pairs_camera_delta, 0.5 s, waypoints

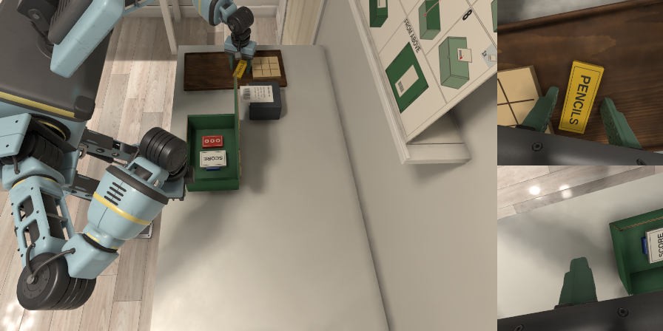R -174 68 791, -3 48 87, -2 -88 48, 0. L -33 -390 1221, -3 49 87, -95 -28 12, 57. Base. Camera 898, 3 -48 -87

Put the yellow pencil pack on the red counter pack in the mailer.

R: position x=+0 y=+0 z=+0 rotation rx=+0.0 ry=-0.4 rz=-0.4 grip=+1 | L: position x=+0 y=+0 z=+0 rotation rx=-0.4 ry=-0.1 rz=+0.3 grip=-33 | base forward=+0 left=+0 turn_left=+0.0
